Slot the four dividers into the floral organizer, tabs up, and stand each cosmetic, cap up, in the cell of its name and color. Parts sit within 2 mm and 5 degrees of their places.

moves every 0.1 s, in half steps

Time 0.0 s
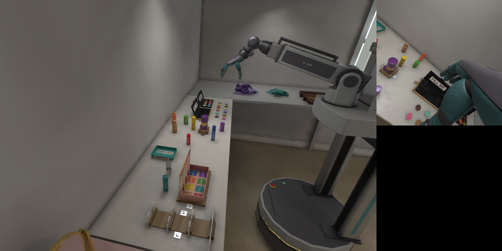C527 R568576564500600500402500518093t515490622i521603619m504605623r487605619l472601598e616532551

R498500502
B501504500
B504513500
B508525500
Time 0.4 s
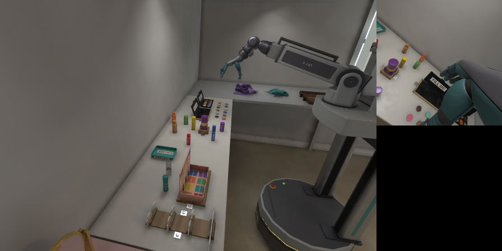C527 R566575562500600499402500518093t515490622i521603619m504605623r487605619l472601598e615532549

B512537500
B515548500
B518556500
R498500498 B519560500
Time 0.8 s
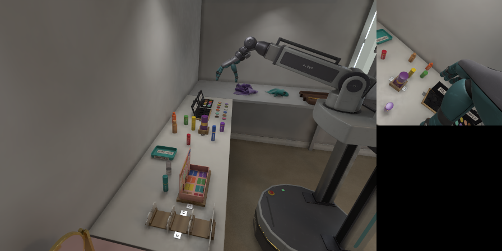C527 R556575542500600500402500518093t515490622i521603619m504605623r487605619l472601598e606532532

B520562500
B519561500
B518557500
B515550500
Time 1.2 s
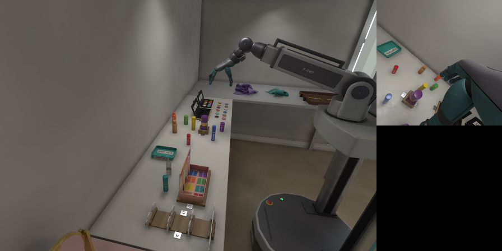C527 R543575519500600500402500518093t515490622i521603619m504605623r487605619l472601598e594532508

B512540500
B509529500
B505516500
hold
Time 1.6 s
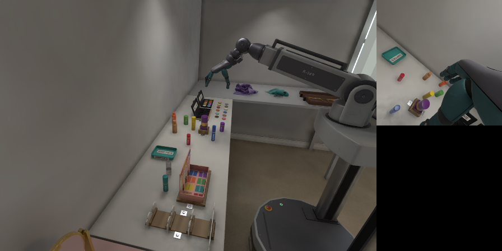C527 R538576509500600500402500518093t515490622i521603619m504605623r487605619l472602598e587532497

hold
hold
hold
hold
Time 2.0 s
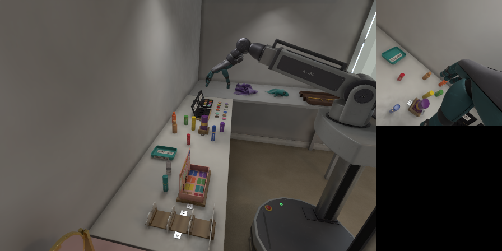C527 R539575509500600500402500518093t515490622i521603619m504605623r487605619l472602598e587532496

hold
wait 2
Rr500499500
Ri501500500m501500500r500482503l500494503
Ri502500500m502500500r501452496l501474507
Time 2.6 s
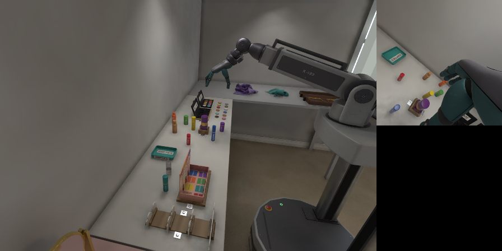C527 R539575509500600500402500518093t515490622i522603619m504605623r487595622l472598600e587532496

Rr502437475l507445495
Rr503447462l509441475
Ri501500500r503471463l508458467
Rr501491482l504484477
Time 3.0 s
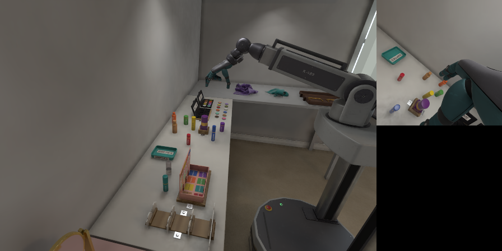C527 R539575509500600500402500518093t515490622i524603619m506605623r491533584l480535578e587532496

Rr501497494l503496489
R497502495t500502500i500499501m500498500r500499495l502499495
R488506471t500505500i500496501m500495500
R479512440t500509500i500493502m500492500
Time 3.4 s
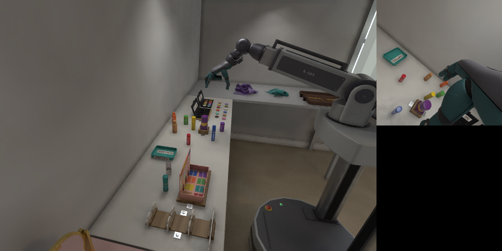C527 R537576505500600500402500518093t515493622i524601620m506602623r491531579l482533571e587532494

R471518413t500510500i500491503m500490500
R468524400500502500500t500511500m500489500
R467528394t500511500i500494502m500489500
R467530394t500511500i500493501m501489500
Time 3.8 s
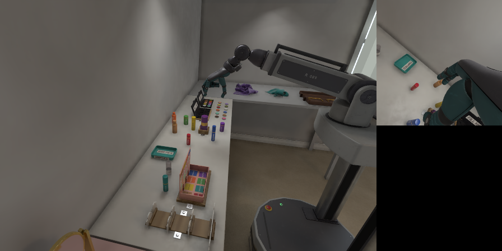C527 R531581484500600500402500519069t515507622i524592622m506589623r491532579l482533570e583536478

R469532394t500509500i500491501m501489500
R471534395t500507500i500490501m500489500
R473534395t500505500i500489500m500495500
R477536396t500505500m500496500
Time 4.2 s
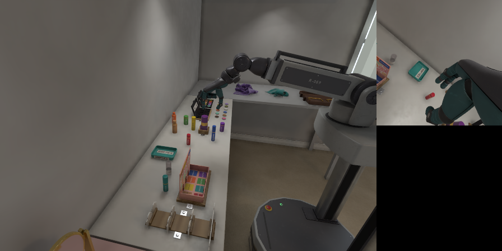C527 R526588462501600501402500519048t515515622i524579623m506578623r491532579l482533570e578541460

R481538395t500501500i500504500m500499500
R483540394498502502500t500508499i500498500m500492499r500499497l500499499
R485540394t500496500i500498500m500499500r500500499l500500501
R487538394t500499500i500497500l500500501
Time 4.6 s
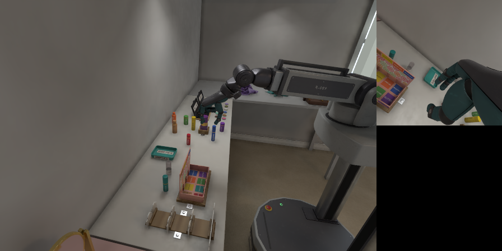C527 R523597439500600500402500520043t515518622i524577623m506574623r491531578l482532570e576548441

R489538395t500499500i500501499
R489540395i500499500
R489540397t501515497i499490499m500493498r500499498l501500499
R490542399t500501500i500499500m500501500r500500499l501500500
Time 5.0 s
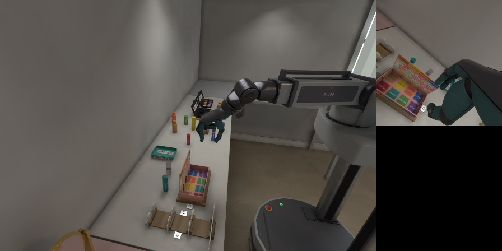C527 R521605417500600500402500520034t516524621i523573623m506573622r491531578l482532570e574555423

R491542414498502500500i500501500m500502500
R493542433t499494501m500504501
R494526464i500501500
hold
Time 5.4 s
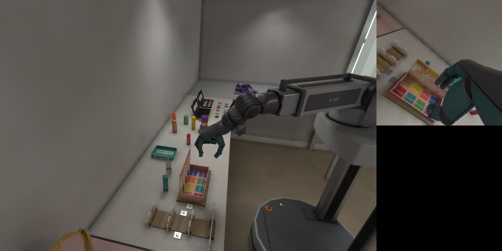C527 R520612404500600500402500521042t515519622i523576623m507576623r491532578l482532570e572561411

R500500502
hold
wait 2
R497498503
R497498505
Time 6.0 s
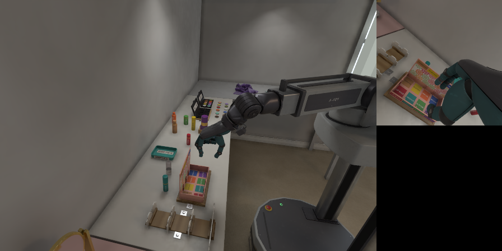C527 R520612404500600500402500521042t515519622i523576623m507576623r491532578l482532570e572561411

hold
hold
hold
R489516477t500504500i500497500m500496500
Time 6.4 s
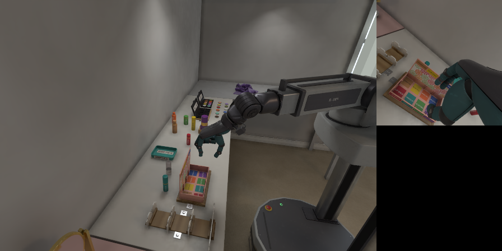C527 R520612405500600500402500521042t515519622i523576623m507576623r491532578l482532570e572561411

R478534452t500507500i500493500m500493500
R469550431t500510500i500490500m500490500
R466556424t500511500i500489500m500489500
R463560418t501510497i500495499m500494498r500499499
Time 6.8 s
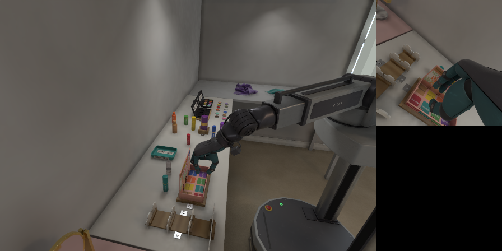C527 R514623389500600500402500521019t515530622i524565623m507565623r491532578l482532570e565569400

R463558418t500498500i500499500m500499500r500499500
R464558414t500499501i500498500m500499500
R465554418t500498501i500497500m500500501
R471550432t502519493i499487497m499490496r500500497l501500498
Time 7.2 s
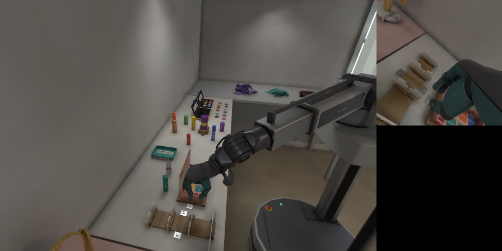C527 R507635372500600500402500521017t515531622i524562623m506563623r491531578l482532570e557579384

R479544450t500501500i500499500m500499500r500500499l500500501
R489528475t500503500i500499500m500498500l500500501
Rt499493503i501506501m500504502
Rm500502501
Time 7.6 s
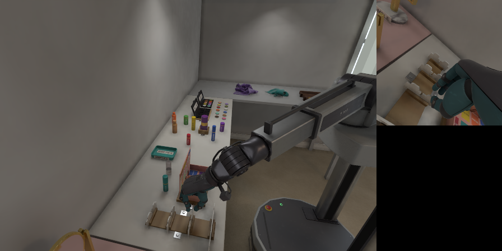C527 R505640367500600500402500521011t515535621i524561623m506561622r491531578l482532570e554585377

hold
R500502502
R498518502
R497534503
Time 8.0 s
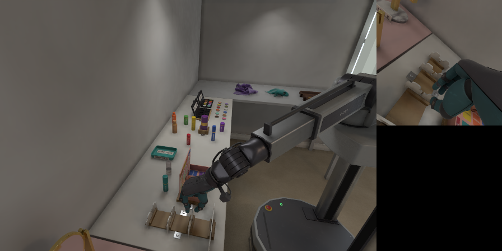C527 R505642367500600500402500521014t515534621i524562623m506562623r491531578l482532570e554586377

R497542503500502500500
R500538502
R500524500
hold
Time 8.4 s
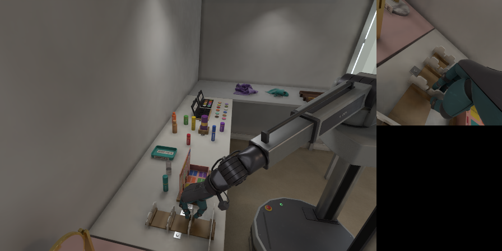C527 R505649367500600500402500522014t515534621i524562623m506562623r491531578l482532570e554592377

hold
Rt500501501i500498500m500498500
Rt500504501i500494499m500495500
Rt500505500
Rt500505500i500495499m500495500
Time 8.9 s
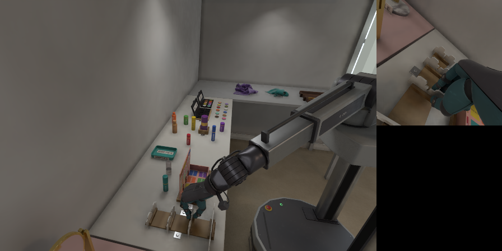C527 R505649367500600500402500522005t515537622i524557622m506558623r491531578l482532570e554592377

Rt500505500i500495499m500495500
Rt500504500i500495499m500495500
R499498504t500501500i499499500m500499500
R499488504t500506497i499498499m500499498r500500499l501500500
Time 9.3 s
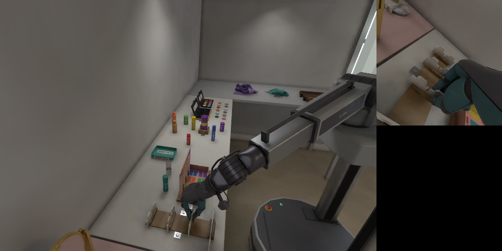C527 R505648367500600500402500522001t515538623i524554621m506555623r491531578l482532570e554592377

R500478502t501511495i498497499m500497497r500499496l501500497
R500474502i499495498m500495497l502499496
R500476502r500499496
R500486502r500499496l502500496
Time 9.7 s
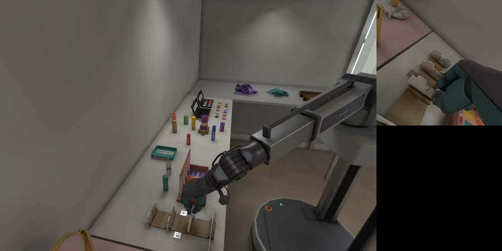C527 R505643367500600500402500522000t515540622i524554621m507555622r491530575l483531566e554588377

Rr500499496l502500496
Rr500499496
R498498502r500499496l501499496
hold
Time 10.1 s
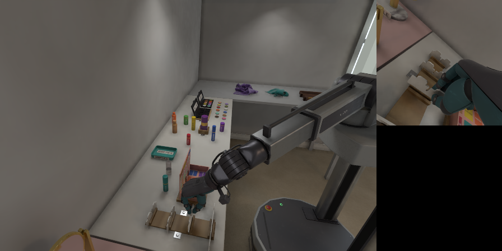C527 R505643367500600500402500522000t515540622i524554621m507555622r492529571l484530561e554587377

Rr500499496l500500497
R499494504500506500500r500499496
R501486506500516500500
R503478513500526500500r500500496l500501498
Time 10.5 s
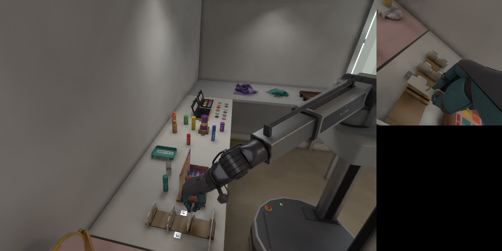C527 R505641367500600500404500529000t515540622i524554621m507555622r492528567l483530558e554586376

R505476522500534500500
R509478531500538500500
R511482540500538500500
R514486546500538500500i499496499r500501498
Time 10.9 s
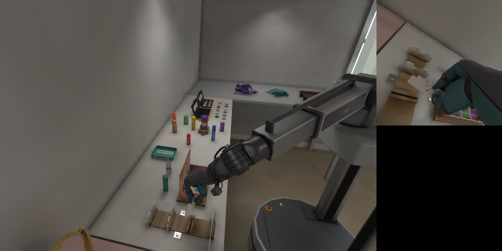C527 R507637374499600500415500553000t515540622i524554621m507555622r492528565l483531556e554583376

R515488551500538500500
R518492553500538500500
R518494555500538500500
R518496557500538498500
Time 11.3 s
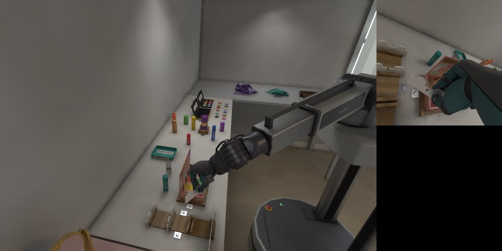C527 R511635385499600499433500575000t515540622i524554621m507555622r492529564l483531556e554581379

R519498560500538498500
R519500560500538500500
R517502559500540500500
R515502559500540500500
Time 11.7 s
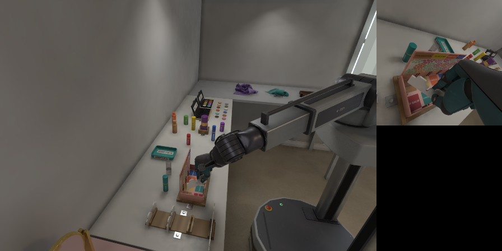C527 R515635397499600499457500590000t515540622i524554621m507555622r492529564l483531556e553581385

R515502559500538498500
R513502558502538498500
R510504556502538500500
R507504551500538500500
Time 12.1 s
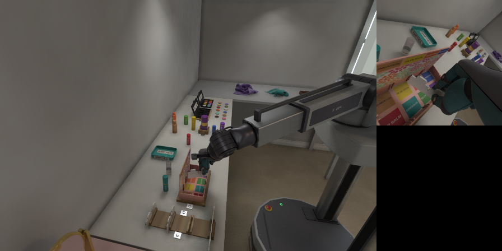C527 R517636409498600500484499599000t515540622i524554621m507554622r492529564l483531556e549581392

R506504546500538500500
R505506542500538500500
R502508537500538500500
R500510527500536500500
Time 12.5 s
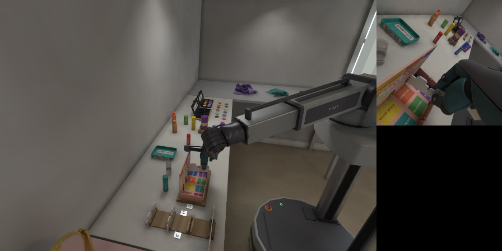C527 R518637417498600501511500599000t515540622i524554621m507554622r492529564l483531556e544582397

R500510516500530498500
R500508508500520498500
Rt502509496r500500498
R500500502500502500500
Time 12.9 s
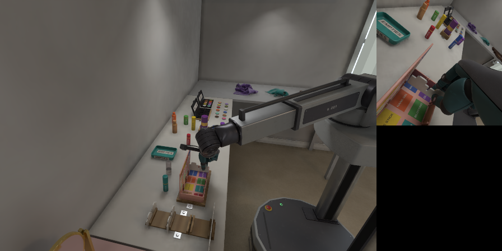C527 R518639418499600501523499597000t515540621i524554621m507554622r492529564l483531556e539584399

hold
hold
R495500503502498500500
hold
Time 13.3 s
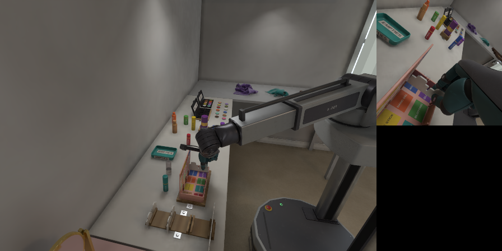C527 R518639419498600502523498597000t516540621i524554621m507554622r492529564l483531556e539584399

R494502501502498502500
R494502501502498502500
R496504501
R500506502
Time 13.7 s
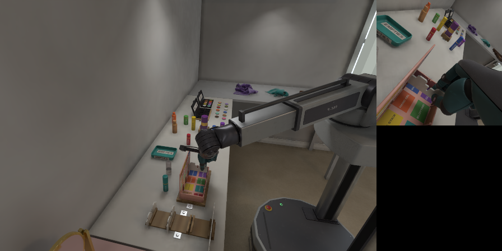C527 R517639418497600503522498598000t516540621i524554621m507554622r492529564l483531556e539585398

R500508502
R500510502
R500508502500496500500
R500504502500494500500
